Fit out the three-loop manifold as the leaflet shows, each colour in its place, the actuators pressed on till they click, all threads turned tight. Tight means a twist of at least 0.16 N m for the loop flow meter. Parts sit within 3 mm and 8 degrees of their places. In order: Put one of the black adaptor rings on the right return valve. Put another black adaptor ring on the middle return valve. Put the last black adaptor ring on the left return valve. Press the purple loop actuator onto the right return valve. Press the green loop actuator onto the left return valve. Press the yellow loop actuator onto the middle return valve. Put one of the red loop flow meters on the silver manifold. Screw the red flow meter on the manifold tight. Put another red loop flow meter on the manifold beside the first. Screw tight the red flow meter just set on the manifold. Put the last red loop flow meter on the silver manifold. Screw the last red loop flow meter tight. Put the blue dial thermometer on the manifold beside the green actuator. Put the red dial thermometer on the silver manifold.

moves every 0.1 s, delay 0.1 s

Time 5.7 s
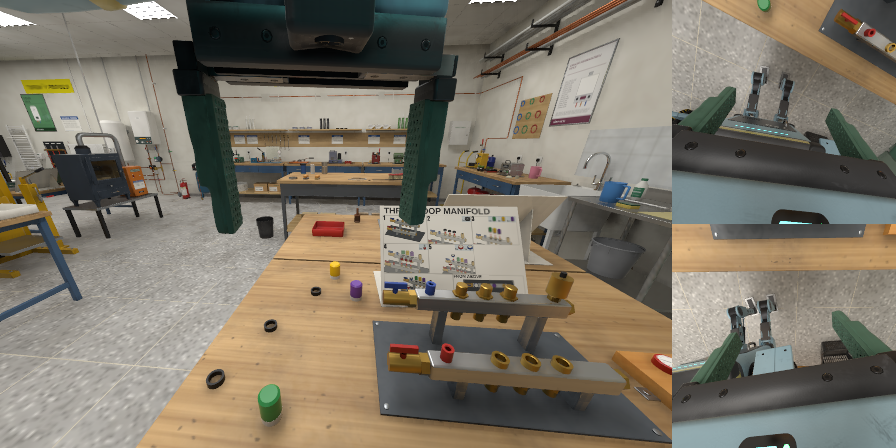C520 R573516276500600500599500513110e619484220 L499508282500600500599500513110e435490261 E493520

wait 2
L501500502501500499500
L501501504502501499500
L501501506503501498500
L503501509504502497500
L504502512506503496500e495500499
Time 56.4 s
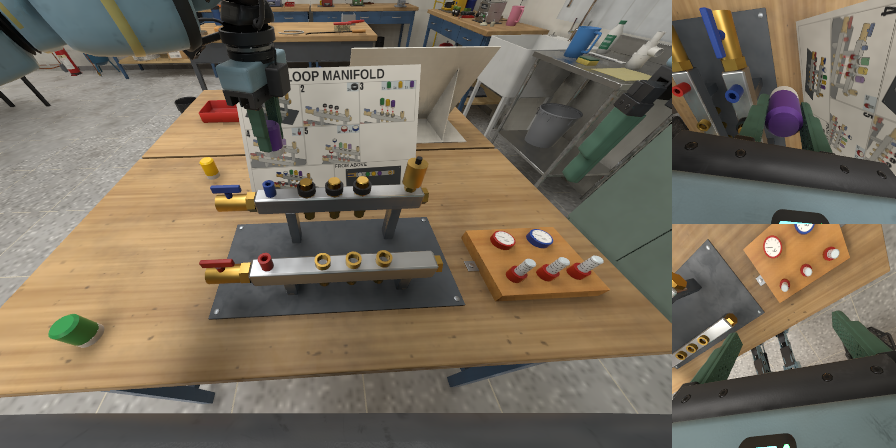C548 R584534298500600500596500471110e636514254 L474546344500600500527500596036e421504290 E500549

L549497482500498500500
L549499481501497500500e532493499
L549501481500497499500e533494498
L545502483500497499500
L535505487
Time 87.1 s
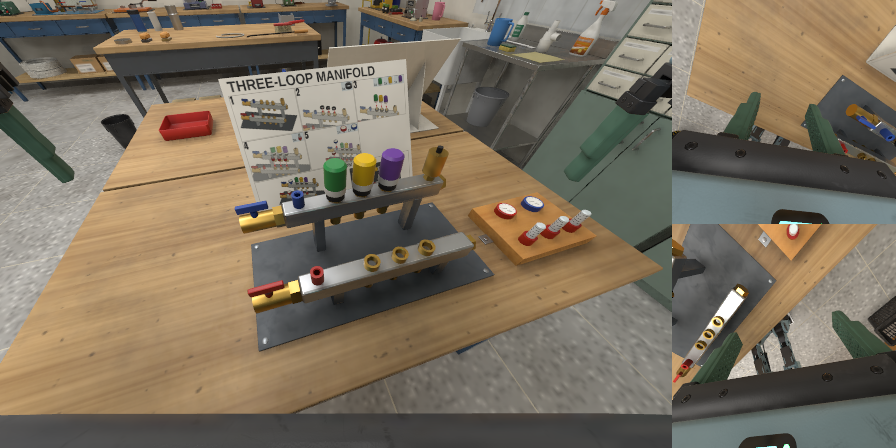C548 R584533298500600500596500471110e636514254 L419533296500600500582500557056e367514252 E500549

R506512506500515500460
R509519510500517500460
R510523512500517500460
R512526514500517500467
R513527515500517500500
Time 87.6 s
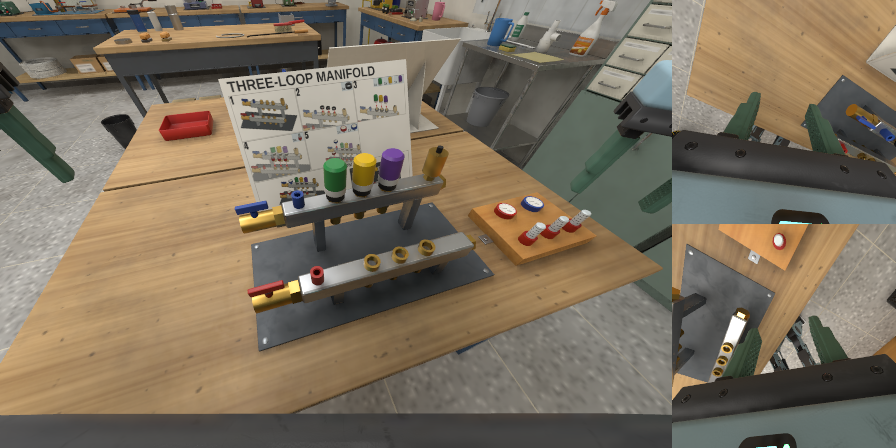C548 R588542303500600500584500446051e637518253 L419533296500600500582500557056e367514252 E500549

R513528516500517500500
R513529516500517500500e503507497
R513529515500517500500
R513528515500517500500
R513529515500517500500
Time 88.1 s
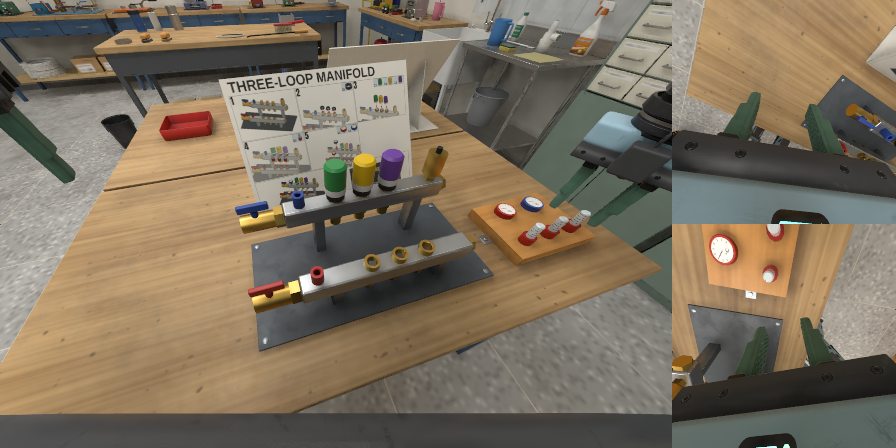C548 R595559312500600500562500422040e639523252 L419533296500600500582500557056e367514252 E500549

R512529514501517500500
R510526512501517500500
R509522510500516500500
R506517508500511499500
R503512504500506499500
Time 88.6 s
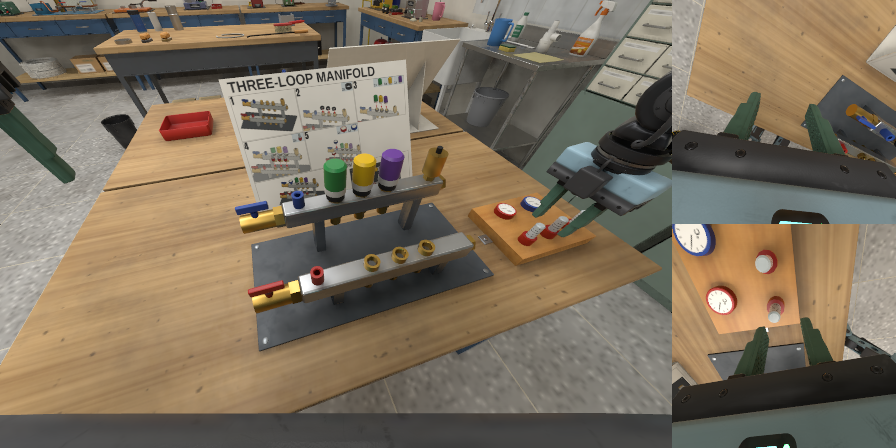C548 R601573318500600500535500406040e639528252 L419533296500600500582500557056e367514252 E500549

R501506502
hold
R500500500
hold
R500501500
R501506504
R502513507
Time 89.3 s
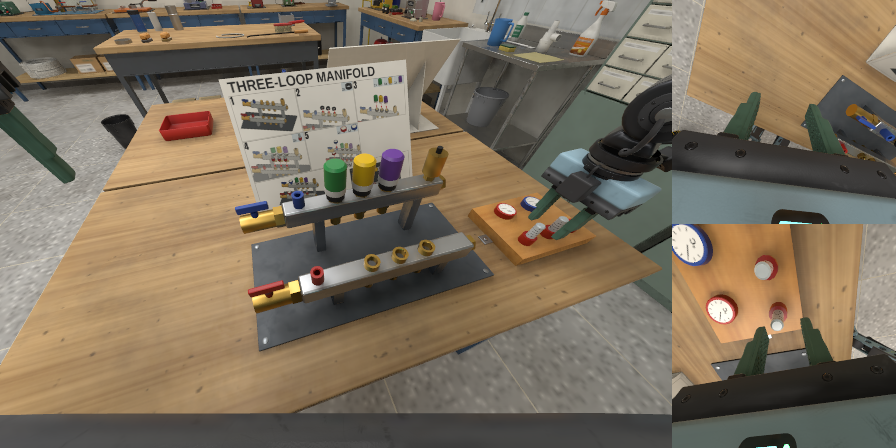C548 R601575319500600500532500405040e639529253 L419533296500600500582500557056e367514252 E500549

R502520505
R501524502
R501521500e502502498
R500516499
R500507500
